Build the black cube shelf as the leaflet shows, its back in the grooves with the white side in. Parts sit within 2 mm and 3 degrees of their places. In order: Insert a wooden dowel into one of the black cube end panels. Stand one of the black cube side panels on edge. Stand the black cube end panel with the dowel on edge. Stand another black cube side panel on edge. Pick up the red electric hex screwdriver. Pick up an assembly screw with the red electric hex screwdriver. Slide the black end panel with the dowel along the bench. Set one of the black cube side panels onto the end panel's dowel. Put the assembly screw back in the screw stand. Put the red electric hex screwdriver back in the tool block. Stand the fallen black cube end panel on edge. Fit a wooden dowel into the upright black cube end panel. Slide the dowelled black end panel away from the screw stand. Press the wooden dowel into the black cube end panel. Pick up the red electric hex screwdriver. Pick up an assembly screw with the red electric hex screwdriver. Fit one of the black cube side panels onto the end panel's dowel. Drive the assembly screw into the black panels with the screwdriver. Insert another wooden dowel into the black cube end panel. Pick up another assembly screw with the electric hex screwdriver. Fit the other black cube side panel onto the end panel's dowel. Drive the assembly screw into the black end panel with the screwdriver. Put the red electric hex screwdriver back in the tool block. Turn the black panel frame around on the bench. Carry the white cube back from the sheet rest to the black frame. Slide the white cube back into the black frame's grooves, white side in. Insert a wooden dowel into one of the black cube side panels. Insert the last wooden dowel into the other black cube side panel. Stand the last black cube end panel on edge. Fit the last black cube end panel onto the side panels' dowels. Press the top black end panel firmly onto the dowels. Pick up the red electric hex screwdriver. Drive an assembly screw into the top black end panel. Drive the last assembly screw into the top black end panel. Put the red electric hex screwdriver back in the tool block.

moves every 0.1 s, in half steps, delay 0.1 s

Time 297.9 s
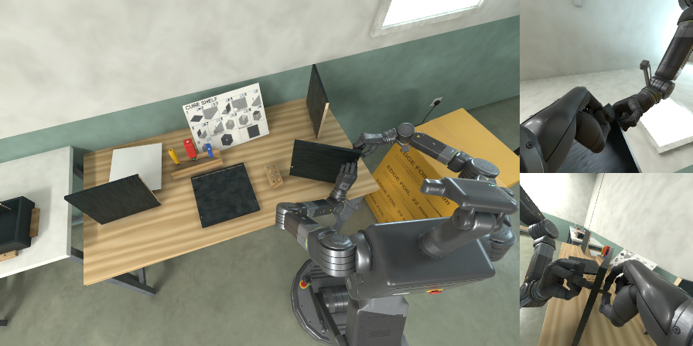C560 R605761426446580473416450520000t516536607i520553608m506545563r490543556l478542551e700726378 L602761416533477592497597526000t521456580i517452624m506456574r490460567l478461559e524758350

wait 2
R498498496 L500498500
R498498493 Li499497501
hold
R498500490 L502498501
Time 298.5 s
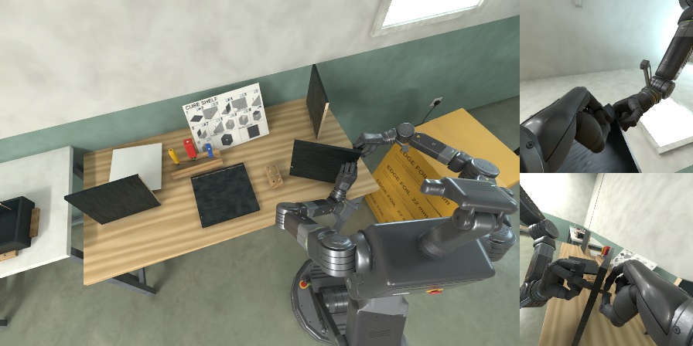C560 R605761425446580474416450520000t517536607i520553608m506545563r490543556l478542551e701726378 L602761416533477592497597526000t521456580i517453624m506456574r490460567l478461559e524758350

Rt504508496 L500498503
R498498490
L500496503
L500496503
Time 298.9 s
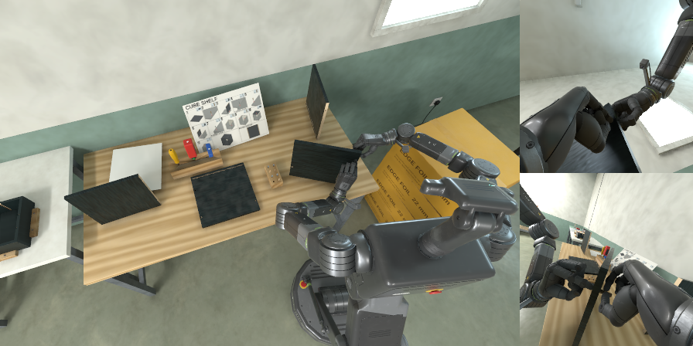C560 R605761425446580474416450520000t517536607i520553608m506545563r490543556l478542551e701726378 L602761416533477592497597526000t521456580i517452624m506456574r490460567l478461559e524758350

R496498492500500500500
Li499497501
hold
hold
hold
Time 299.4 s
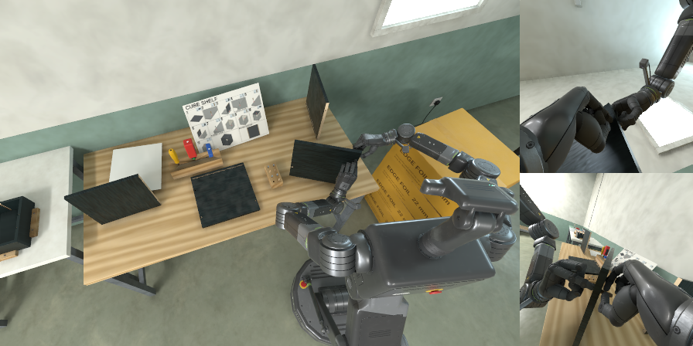C560 R605761425446580474416450521000t518536607i520553608m506545563r490543556l478542551e701726378 L603761416533477592497597526000t521456580i517452625m506456574r490460567l478461559e524758350

hold
hold
hold
hold
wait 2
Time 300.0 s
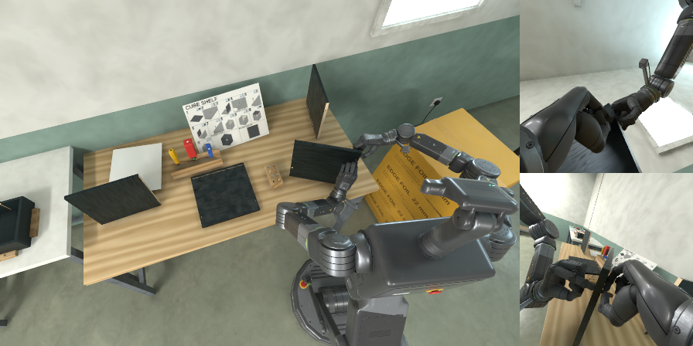C560 R605761425446580474416450521000t518536607i520553608m506545563r490543556l478542551e701726378 L603761417533477591496597526000t521456580i517452625m506456574r490460567l478461559e524758350

R497498497t502507497i500494497 L497496497
Rt501503499i500498499
Rt500499500i500501500 L497496495
R498498499
Rt500497500i500502500
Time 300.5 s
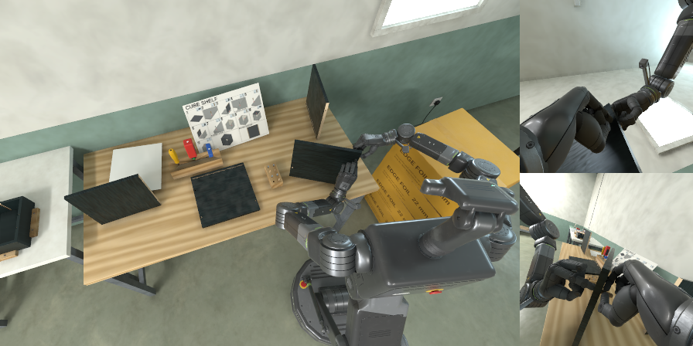C560 R605761425446580474416450520000t519535607i520553608m506545563r490543556l478542551e701726378 L603761416533477592496597526000t521456580i517452625m506456574r490460567l478461559e524758350

Rt500497500i500503500
Rt500495500i500507500m500500501r500500501l500500501
Ri499508500m500499505r500498503l501498503
Rt499499500i498506500m500498507r500497504l501497504
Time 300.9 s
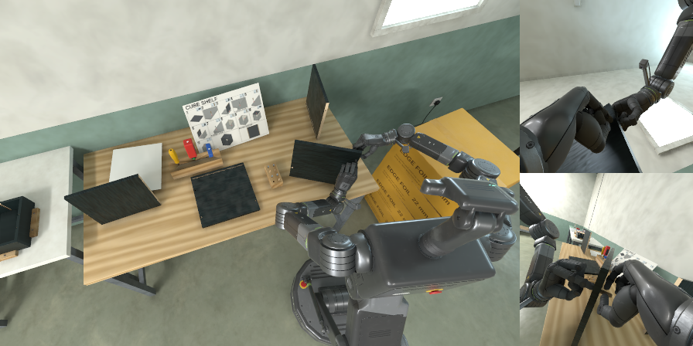C560 R605761425446580474416450520003t519532607i520556608m506545563r490543556l478542551e701726378 L603761416533477592496597526000t521456580i517452625m506456574r490460567l478461559e524758350

Rm500499507r500498507l500499504
Rm500500506l500500503
Rr500500504l500500503
Rr500500502
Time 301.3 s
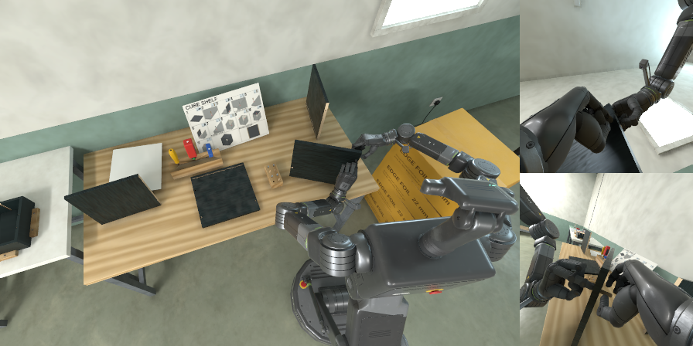C560 R605761425446580474416450520008t518531607i518563608m506543571r490540563l478540556e701726378 L603761416533477591496597526000t521456580i517452625m506456574r490460567l478461559e524758350

Rm500500501l501500502
Rr500500501
Rl501500501 Li499498500
hold
R497498500 Li499499500
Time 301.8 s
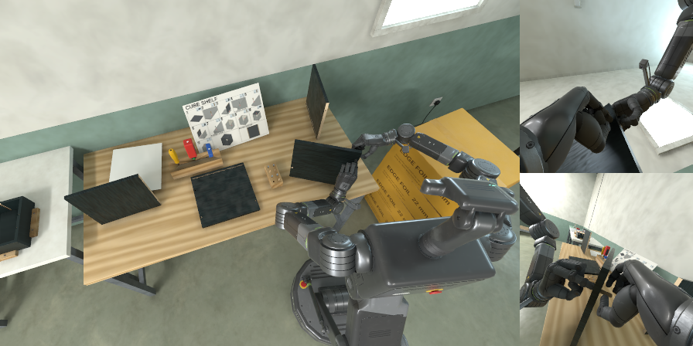C560 R605761425446580474416450520008t518531607i518563608m506543574r490540566l479539559e701726378 L603761416533477591496597526000t521456580i517451625m506456574r490460567l478461559e524758350

R499498507 Li499501500
R502498517 Li499500500
R510494529 Li499501500
R515492535 Li498499500
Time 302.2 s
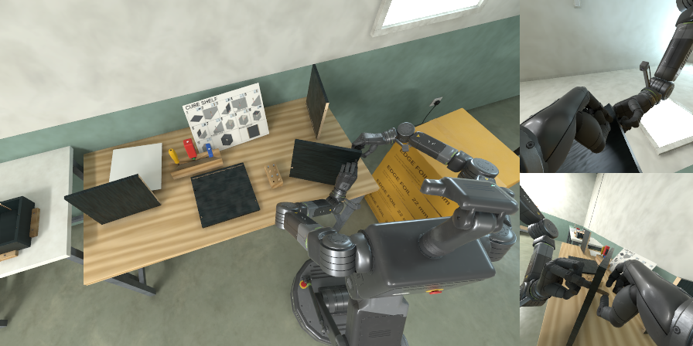C560 R605762426446580474416450520008t518531607i518563608m506543574r490540566l479539559e700726378 L603761416533477591496596526000t521456580i517452625m506456574r490460567l478461559e524758350

R517488537501500498500
R515488530
R509490518
R503494505
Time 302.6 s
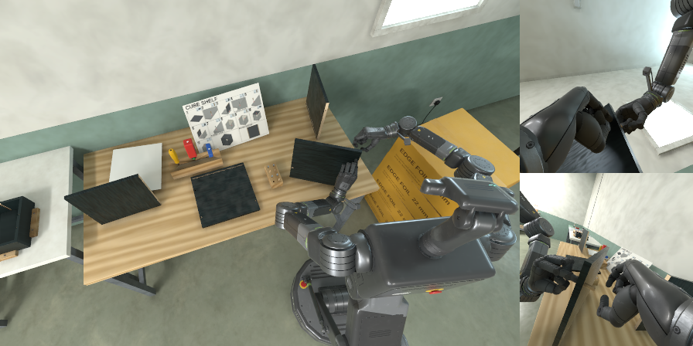C560 R609760434446580474416450520008t518531607i518563608m506543574r490540566l479539559e697725380 L603761416533477591496596526000t521456580i517450625m506456574r490460567l478461559e524758350

hold
hold
Li499502499
hold
Rt504501500i499503502m500500501 Li499501500
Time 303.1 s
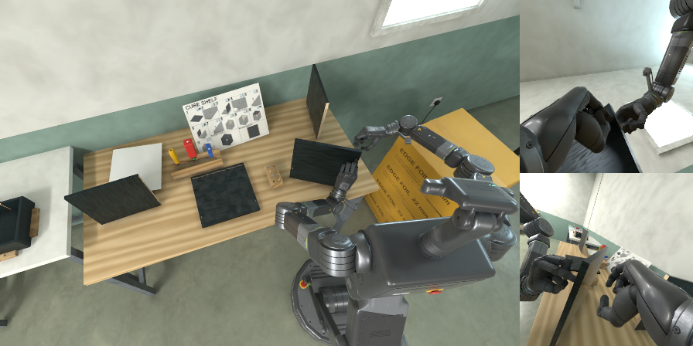C560 R609760434447580474416450520008t518531607i518563608m506543574r490540566l479539559e696724381 L603761416534477591495596526000t521456580i517450625m506456574r490460567l478461559e523757350

Rt524513502i498519509m499499515r500499505l500500501 Li499504499
Rt541531495i501546508m497528545r498509535l500499514
Rt541546482i504568490m497581544r494552553l492520540 Li499503499
Rt521553470i508555481m499601512r492596528l481563537
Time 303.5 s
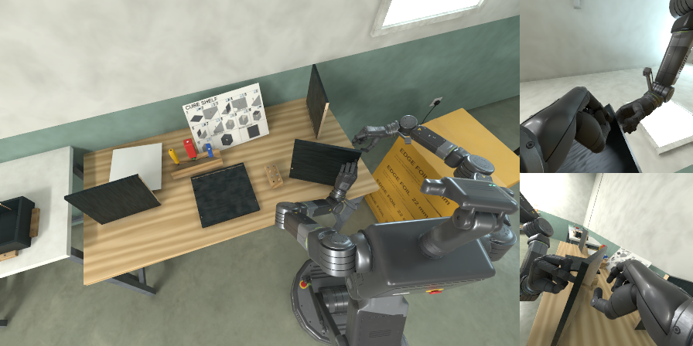C560 R609760434447580474416450520007t534537610i516577616m506542585r490539571l479539560e696724381 L603761416533477591495596526000t521456580i517452625m506456574r490460567l478461559e523757350

Rt496545470i509529482m501574485r495586498l480581508
Rt486528481i506510491m501530483r499547482l489556488
Rt490511493i501500501m500506495l498519488
Rt497495504i494478519m500478512r501494504l500501498
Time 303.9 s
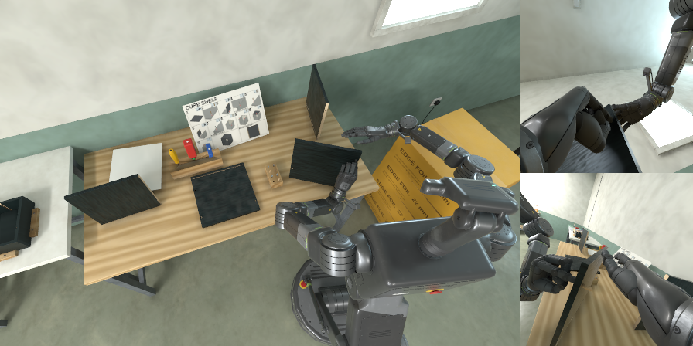C560 R609760434447580474416450520028t560601575i526642599m504647609r483636606l459616593e696724381 L603761416533477591495596526000t521456580i517452624m506456574r490460567l478461559e523757350

Rt496479512i491445530m500431514r502453517l503480511
Rt487464512i492420522m501405480r505413495l511440507
Rt474456503i497436507m502428454r506418457l516427478
Rt472462495m501469457r506455451l512449458
